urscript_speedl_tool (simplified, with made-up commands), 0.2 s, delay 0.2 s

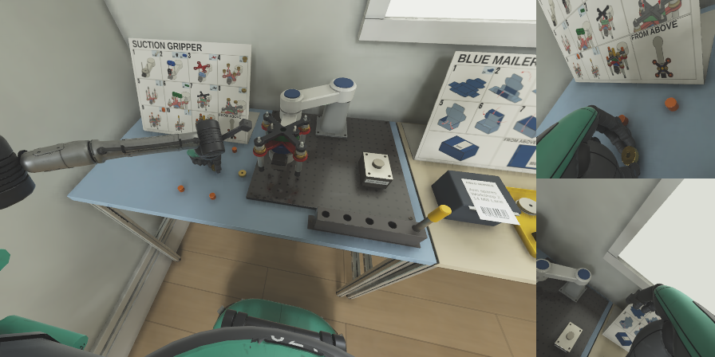R 289 -17 289, 1 100 0, 19 0 98, 96, tips 15 -12 123, 21 106 124, 4 106 125, -13 107 122, -28 104 102. L -184 478 415, 0 100 0, 62 0 -78, 19, tips 15 -29 124, 24 -63 125, 6 -63 125, -10 -40 65, -21 -39 59. Base. Head 11 45. Camera 481, -2 80 60, 100 3 0

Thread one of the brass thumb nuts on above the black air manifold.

right: speedl(in_tool([0.000, 0.000, 0.000, 0.00, 0.00, 0.00]), a=5)
right: rq_move(0)
right: set_thumb([0.000, 0.000, 0.000])
right: set_index([0.000, 0.000, 0.000])
right: set_middle([0.000, 0.000, 0.000])
right: set_ring([0.000, 0.000, 0.000])
right: set_little([0.000, 0.000, 0.000])
left: speedl(in_tool([0.000, -0.001, -0.027, 0.00, 0.00, 0.00]), a=5)
left: rq_move(247)
left: set_thumb([0.000, 0.000, 0.000])
left: set_index([0.000, 0.006, -0.002])
left: set_middle([0.000, 0.006, -0.002])
left: set_ring([0.000, 0.000, -0.006])
left: set_little([0.000, 0.000, 0.000])
set_base([0.000, 0.000, 0.00])
set_head([0.00, 0.00])
